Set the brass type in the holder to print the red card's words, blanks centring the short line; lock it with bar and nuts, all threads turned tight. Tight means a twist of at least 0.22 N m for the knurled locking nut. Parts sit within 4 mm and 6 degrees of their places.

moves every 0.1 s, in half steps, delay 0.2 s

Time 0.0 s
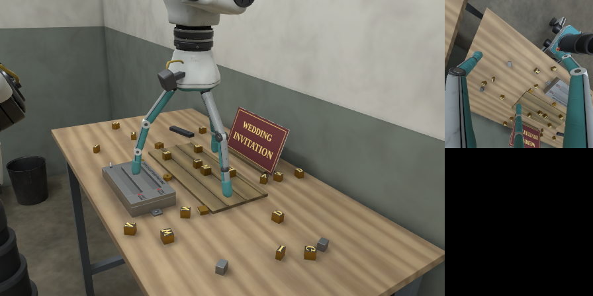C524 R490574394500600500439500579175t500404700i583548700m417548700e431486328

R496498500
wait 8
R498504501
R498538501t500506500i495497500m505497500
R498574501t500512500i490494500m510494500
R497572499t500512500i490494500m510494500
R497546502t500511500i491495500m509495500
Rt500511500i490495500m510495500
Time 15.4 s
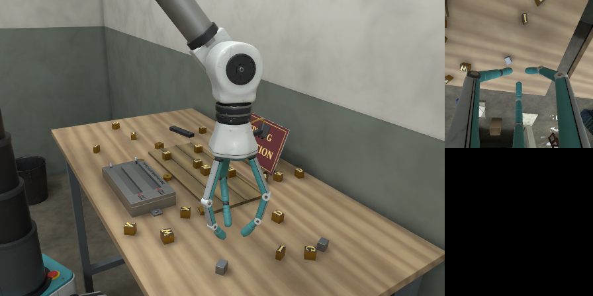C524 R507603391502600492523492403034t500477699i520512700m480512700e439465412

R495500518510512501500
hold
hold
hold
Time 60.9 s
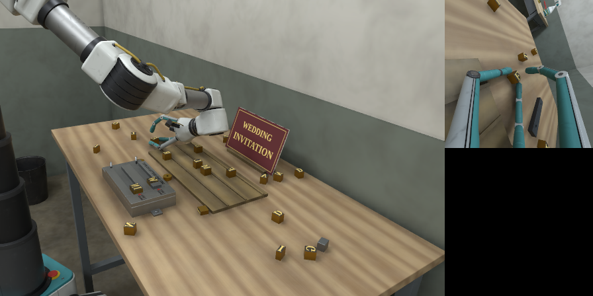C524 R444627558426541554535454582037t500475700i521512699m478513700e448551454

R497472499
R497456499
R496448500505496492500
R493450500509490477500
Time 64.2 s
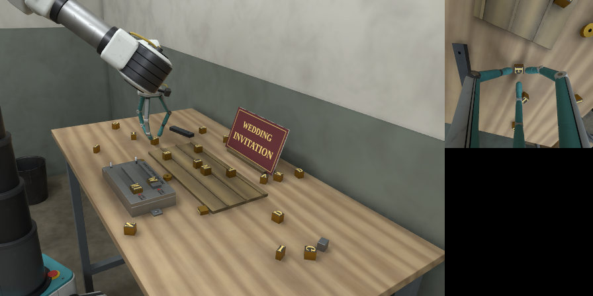C524 R441625559500600501409500459035t500476700i521512700m480512700e455546469

R497508499t500509500i492496500m508495500
Rt500513500i489494500m511493500
Rt500502499i498499499m502499499
Rt500504497i494495496m503498497
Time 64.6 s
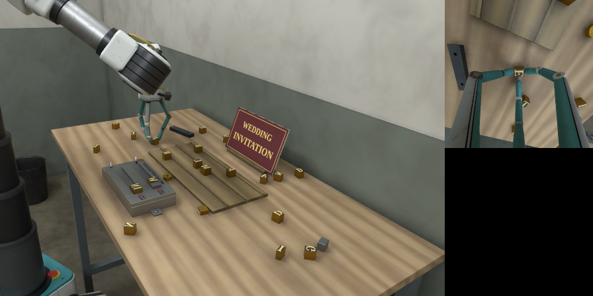C524 R442628559500600500409500459025t500481700i517510700m485509700e454547469

Rt500506497i491492495m504498497
R497494499i492492497
R498472501t500508498i492491497m505497499
R500446500
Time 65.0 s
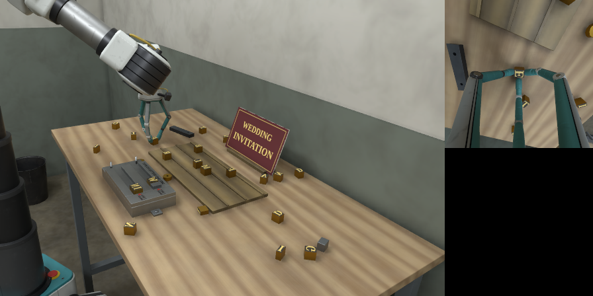C524 R442628559500600500409500459019t500482699i515511699m491505697e454547469

R510416489498504501500
R523400469498508504500
R542410428496514505500i493490497m501500499
R559434387494516506500
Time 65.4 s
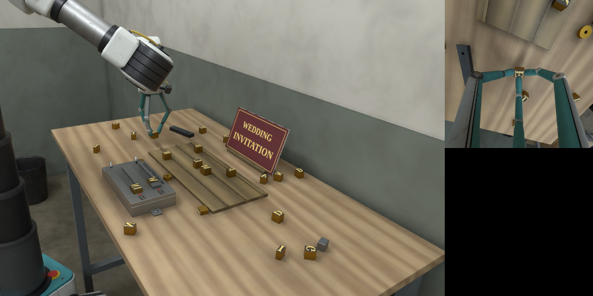C524 R442620559500600500408500460017t500482699i515511699m493504697e456545469

R564462355494518506500
R561482338493518507500i494489497
R546492331493520507500
R532494326493520507500
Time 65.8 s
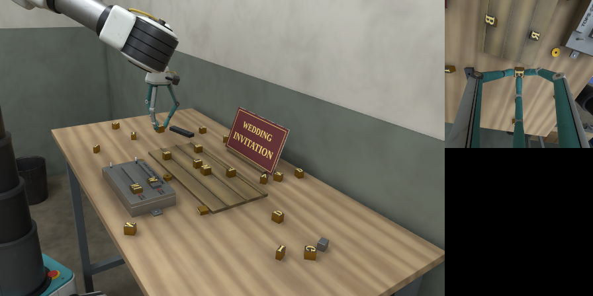C524 R451610541497600498405496468017t500482699i515511699m493504696e461531455

R512496324494518506500
R497496324493518504500
R486496324493518504500
R479498329492518505500
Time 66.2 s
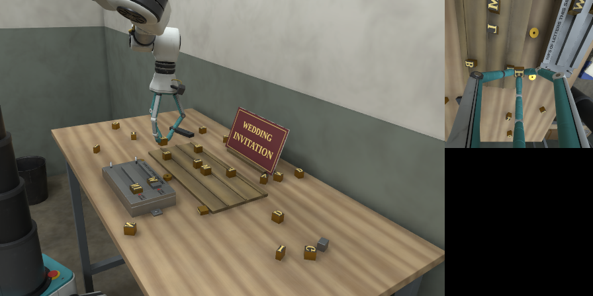C524 R457610514493600495403492478017t500482699i516510699m493504696e461503435

R481500344493518507500
R486506362494516506500
R493516396495512503500
R498522426e490480495
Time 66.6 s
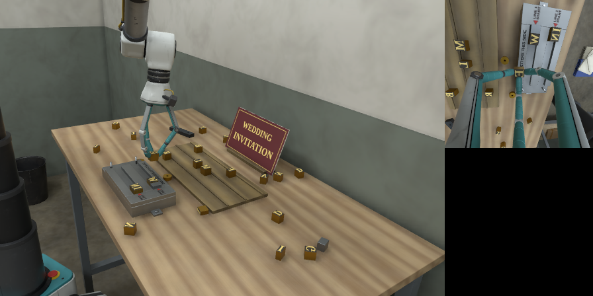C524 R454611487489599493401488488017t500482699i516510699m493504696e456473430

R498520459
hold
R496502493498500501500
hold
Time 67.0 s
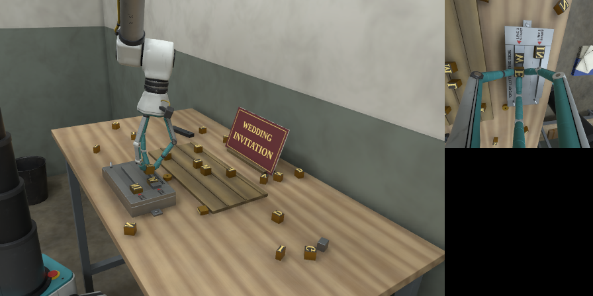C524 R454614475488599491401487493017t500482699i516510699m493504696e453466429

hold
hold
hold
hold
hold
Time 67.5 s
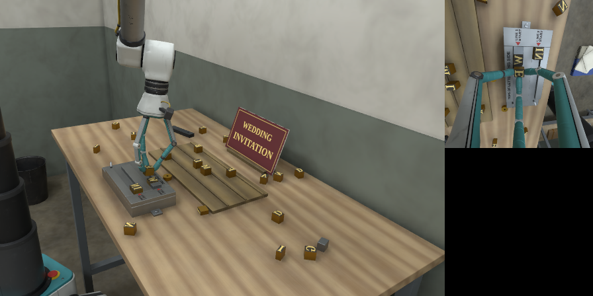C524 R453614475487599491401487493017t500482699i516510699m493504696e454466429

R497498502
hold
hold
R498498501
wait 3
R497504499501504497500
R496508498
R496514498501504497500
R496516498
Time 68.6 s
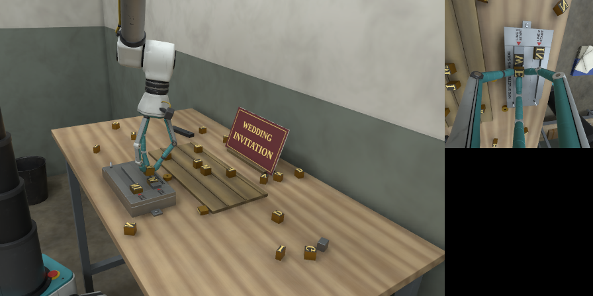C524 R454614475487599491401487493017t500482699i516510699m493504696e454467429

R497514499
R497510499
R501506502
R501504502
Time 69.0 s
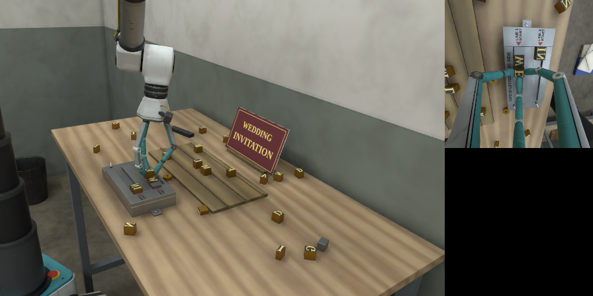C524 R454617475488599491401488495017t500482699i516510699m493504696e454469429

R501504502501500497500
R497504499504500495500
R495506496508500486500
R492508491513500480500
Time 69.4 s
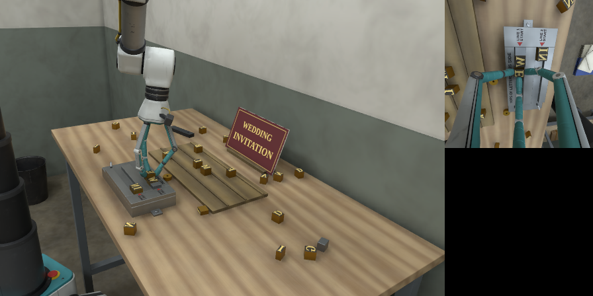C524 R454618475489599491401488495017t500483699i516510699m494504696e455471429

R490508492515500479500
R490506492513500483500
hold
R493500497504500495500
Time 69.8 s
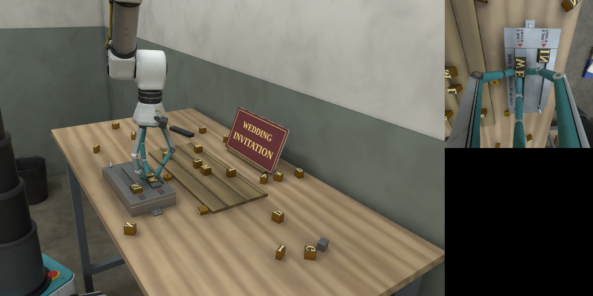C524 R454620474497600496400497495017t500483699i516511699m494504696e454469428

hold
hold
hold
R497500499i493488497m502501500
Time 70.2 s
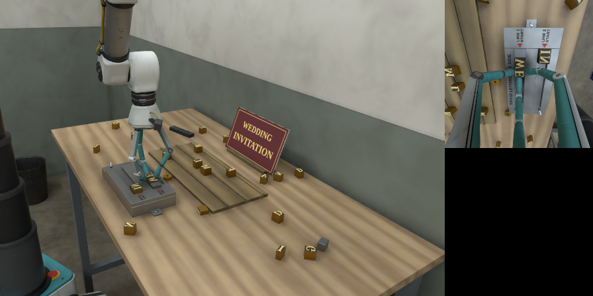C524 R454620474501600500400501495017t500483699i516511699m493504696e453469426

Rt500503499i496494499m501500500
R497502499t500501500i500501500m500499500
Rt500499500i501501500m499500500
R497500499t500499500i502501500m498501500
Rt500498500i503501501m497502500
R497498499t500497500i504501501m497502500
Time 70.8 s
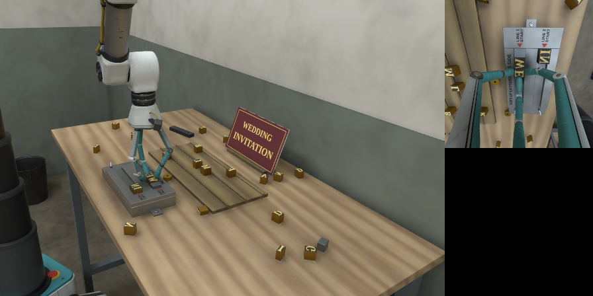C524 R454620474501600500400501495018t500482699i516511699m493504696e453469426

R497492499i504502501
R497486499i505502501
R500476507
R508466521i500499500m494503502
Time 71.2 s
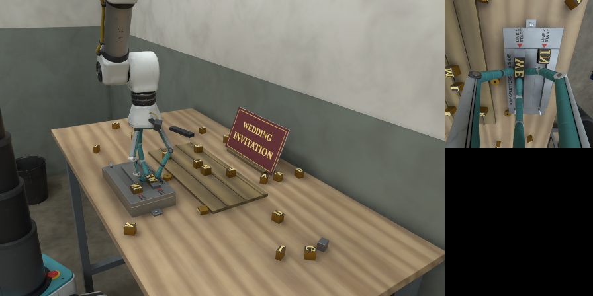C524 R454620474501600500400501495024t500478699i519512699m490506696e452469426

R519464538500512500500t500499500m492504502
R529468553502534499500m492504502
R538478568502564499500t500499500
R546484584502592499500m497501501
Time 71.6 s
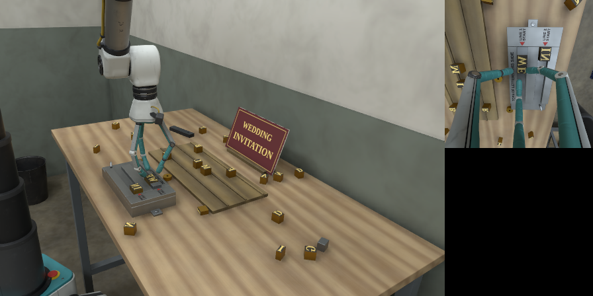C524 R455616476501600500400501496030t500478699i521512700m485509698e452466427

R554490596501612502500
R558494603501622502500
R559496605503626501500
R559496605502626499500
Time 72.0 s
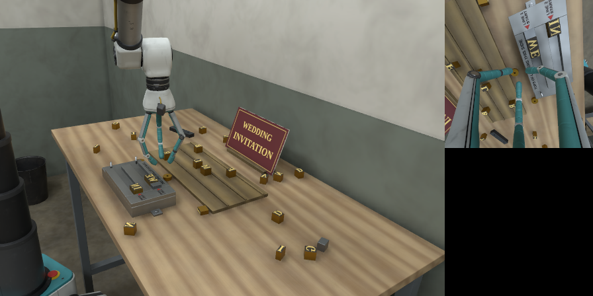C524 R464613490501600500411501545034t500477699i520512700m480511699e455476428

R559496607502626499500
R559496607503626501500
R559496607503626501500
R559496605503628501500
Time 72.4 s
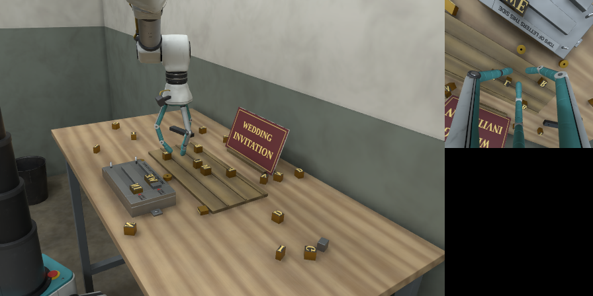C524 R473613504501600500452501588034t500477699i520512700m480511699e458488430

R559496605500628500500
R559496605500628500500e517600575
R559496605500628500500
R559496605502626499500
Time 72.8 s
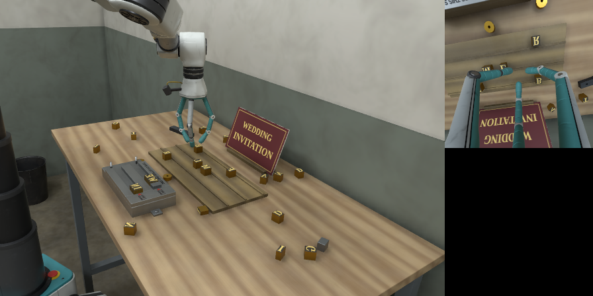C524 R483613521501600500520499598034t500477699i520512700m480511699e462506438

R559496605502626499500
R559496605502626499500
R559498605502628499500
R558502603502628499500
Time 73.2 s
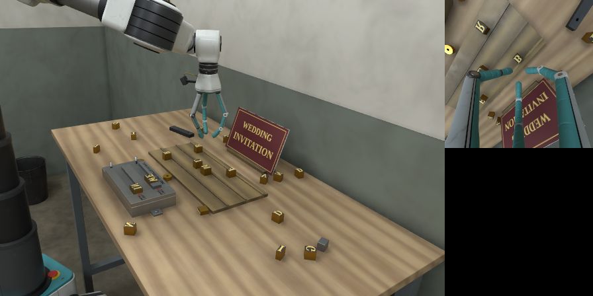C524 R493613538500600500578500562034t500477699i520512700m480511699e464521453

R556512599500626500500
R551526591500620500500e484548624
R540538574500602500500e482538606
R524544549501574497500
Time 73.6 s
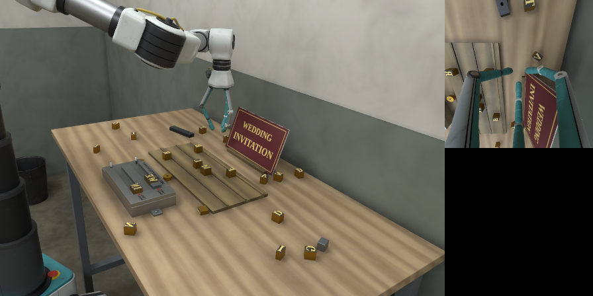C524 R503614555500600500600500497034t500477699i520512700m480511699e463532471

R512538526501546497500
hold
R501508502
hold
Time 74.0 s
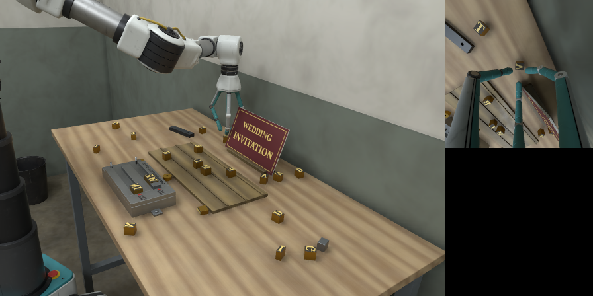C524 R508621565499600500587501451034t500477699i520512700m480511699e461538486

hold
hold
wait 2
R496496498
hold
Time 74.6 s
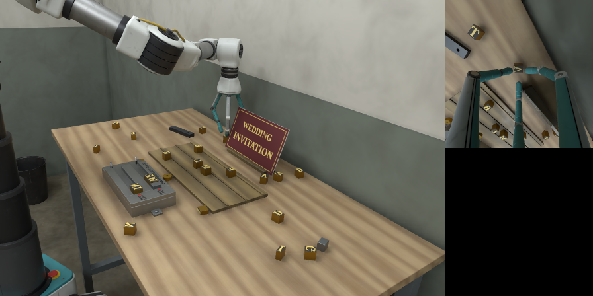C524 R509622565500600501585500448034t500477699i520512700m480511699e460538486

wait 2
R496506498
R496516498499502498500
R494526499
R496528500
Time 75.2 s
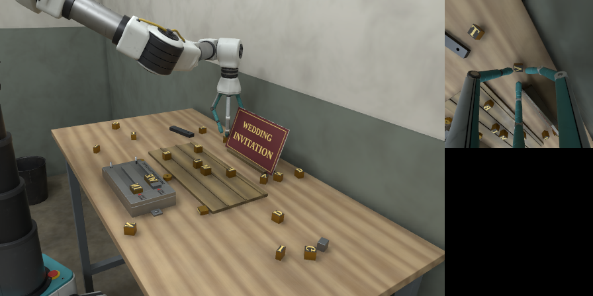C524 R509622565500600501585500448034t500477699i520512700m480511699e460538486

R496522500
R497514499t500503500i497498500m502499500
Rt500508500i492495500m507497500
R499502498t500512500i489493500m510495500
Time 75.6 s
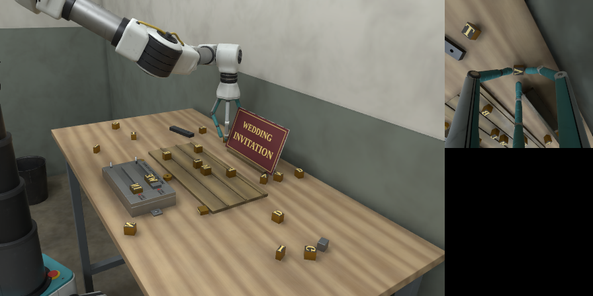C524 R508627565500600500585500447033t500477699i520512700m480511699e459540487

Rt500501500i499499499m506498500
Rt500503498i495495497m502499499
Rt500506497i491492495m504498497
R497494499t500507497
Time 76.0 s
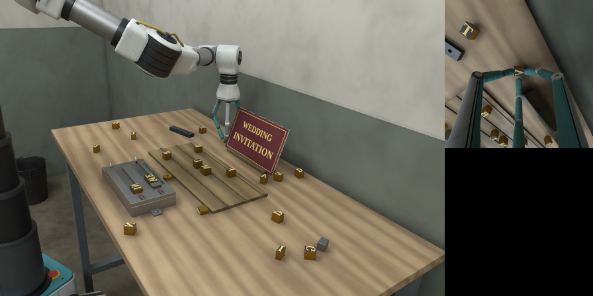C524 R508628565501600500585500447022t500481700i516511700m488506699e459541488

R497474499t500509498i490491497m504499499
R498450501500496500500i492490497m503499499
R501424497498476501500i493489497
R500410486499450503500
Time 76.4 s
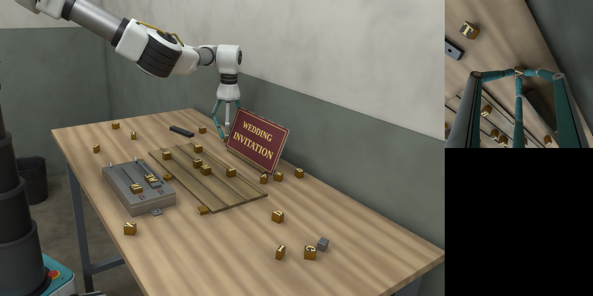C524 R509627565501600500585500447017t500482699i514512699m492505697e459540487

R492412450498418504500
R483424414499394506500e527442405
R476450376499380506500e522436375
R473472356500374507500e515432363
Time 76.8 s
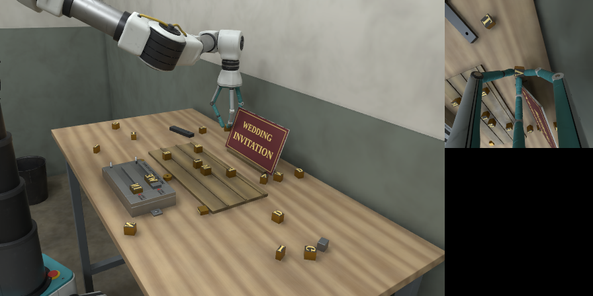C524 R509614562500600499596500473016t500482699i514511699m494504696e462535484

R465490352500372507500e505428362
R454496354500370507500i493488496e498420366
R440496358501370509500e492408375
R429494363501370509500
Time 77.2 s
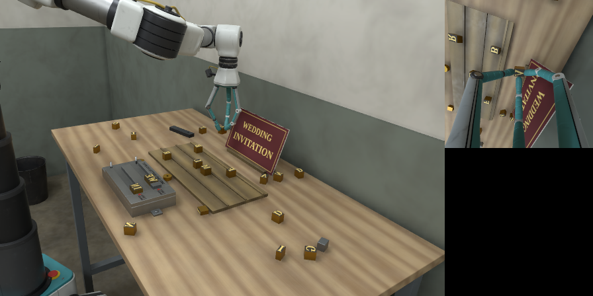C524 R505610540498600498591503541016t500482699i514511699m494504696e465525462

R418494367502372511500
R411496374502372511500
R401498378503372512500i494488497
R397498383503370512500
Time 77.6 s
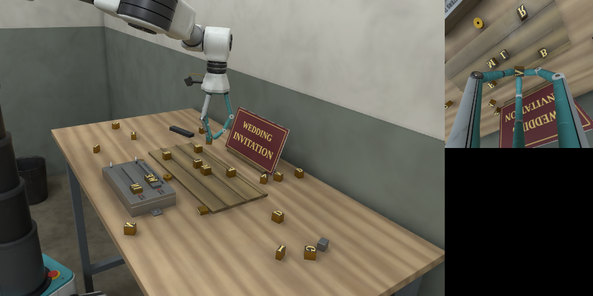C524 R494610518495600496543505590016t500482699i514511699m494504696e463509442

R394496385506372513500
R391496389506372513500
R388496391507372515500e466392469
R385498393507372515500e465402475
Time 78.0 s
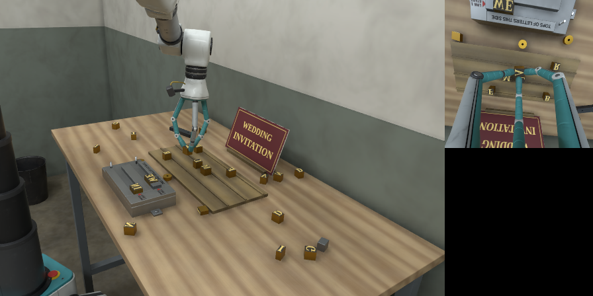C524 R478610499493600494473503596016t500482699i516510700m494504696e459489431

R385498393509372514500
R386500395510374515500
R395502398510380515500
R407508410510394515500
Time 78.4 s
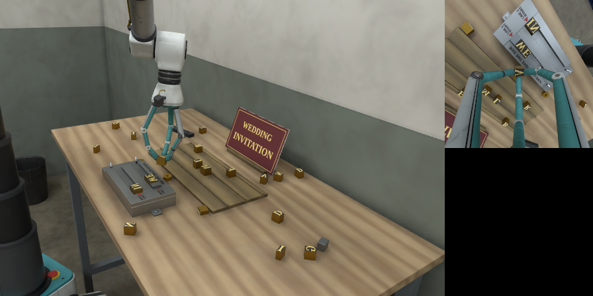C524 R460610482491599493417496556016t500482699i516510700m494504696e453472426

R431516428508418512500
R451522448505444508500
R471518469502468503500
hold
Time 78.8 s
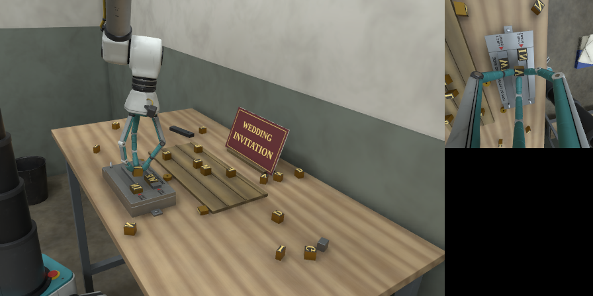C524 R446612468488599491401488503016t500482699i516510700m494504696e449461426

R494504494
hold
hold
hold
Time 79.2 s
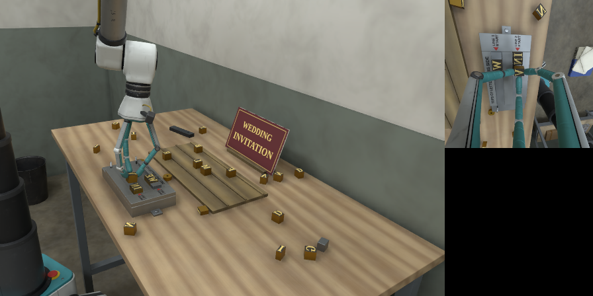C524 R444614465488599491401487493016t500482699i516510700m494504696e450461427

hold
hold
R497498502
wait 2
R498504504498504501500
R499510506498506501500
R499516506498506501500
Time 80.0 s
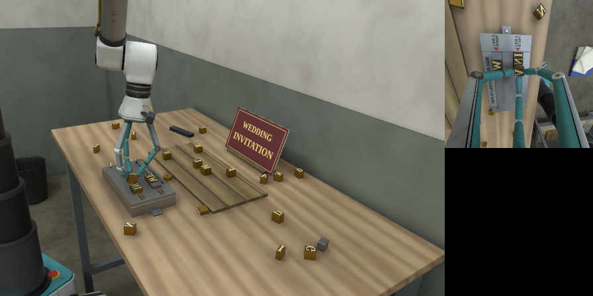C524 R444614465488599491401487493016t500482699i516510700m494504696e450462427

R498518504
R496514500
R497510499
R498506501
